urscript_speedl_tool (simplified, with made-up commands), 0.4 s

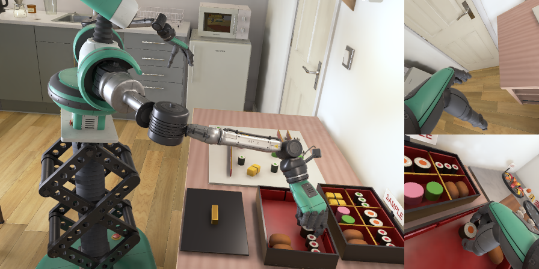R 336 653 826, 1 100 0, 56 0 -83, 25, tips 15 19 124, 15 75 126, 7 43 70, -10 41 62, -22 40 56. L -70 478 1763, 0 100 0, -88 0 -48, 96, tips 15 12 123, 21 -106 124, 4 -106 125, -13 -107 122, -28 -104 102. Base. Camera 689, 3 43 90, 100 -7 0

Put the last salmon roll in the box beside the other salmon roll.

right: speedl(in_tool([0.002, -0.003, -0.043, 0.00, 0.00, 0.00]), a=5)
right: rq_move(187)
right: set_thumb([0.000, 0.000, 0.000])
right: set_index([0.000, 0.000, 0.000])
right: set_middle([0.000, 0.000, 0.003])
right: set_ring([0.000, 0.000, 0.008])
right: set_little([0.002, 0.000, 0.003])
left: speedl(in_tool([0.000, 0.000, 0.000, 0.00, 0.00, 0.00]), a=5)
left: rq_move(0)
left: set_thumb([0.000, 0.000, 0.000])
left: set_index([0.000, 0.000, 0.000])
left: set_middle([0.000, 0.000, 0.000])
left: set_ring([0.000, 0.000, 0.000])
left: set_little([0.000, 0.000, 0.000])
set_base([0.000, 0.000, 0.000])
